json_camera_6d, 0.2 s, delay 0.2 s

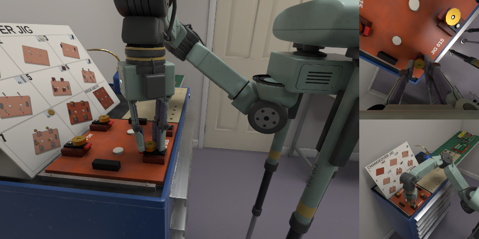R -59 40 372, -3 90 43, 90 -17 41, 23. Base. Camera 260, 3 -90 -43
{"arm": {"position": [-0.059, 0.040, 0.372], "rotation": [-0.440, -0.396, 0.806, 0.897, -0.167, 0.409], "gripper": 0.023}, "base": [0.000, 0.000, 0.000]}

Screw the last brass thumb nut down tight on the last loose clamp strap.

{"arm": {"position": [-0.058, 0.039, 0.372], "rotation": [-0.715, -0.317, 0.623, 0.699, -0.289, 0.655], "gripper": 0.038}, "base": [0.000, 0.000, 0.000]}
